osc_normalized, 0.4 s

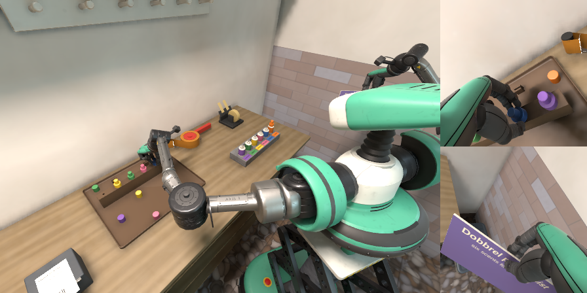R 395 -394 342, 0 0 -100, 94 -33 0, 0, tips 16 39 124, 24 53 126, 7 52 125, -10 43 56, -22 42 51. L 551 589 79, -1 1 -100, -82 -57 0, 21, tips 15 -26 125, 24 -64 125, 6 -61 126, -10 -40 66, -21 -39 60. Base. Camera -177 538 717, 72 -27 -63, -34 -94 2

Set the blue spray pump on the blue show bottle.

[0.000, 0.000, 0.000, 0.000, 0.000, 0.000, 1.00, 0.000, 0.000, 0.000, 0.000, 0.000, 0.000, 0.000, 0.000, 0.000, 0.000, 0.000, 0.000, 0.000, 0.000, 0.000, 0.001, -0.001, 0.075, 0.000, 0.000, 0.000, 0.92, 0.007, -0.058, -0.022, -0.001, 0.033, -0.013, 0.000, 0.027, -0.014, 0.001, -0.003, -0.030, 0.004, 0.000, -0.022, 0.000, 0.000, 0.000]
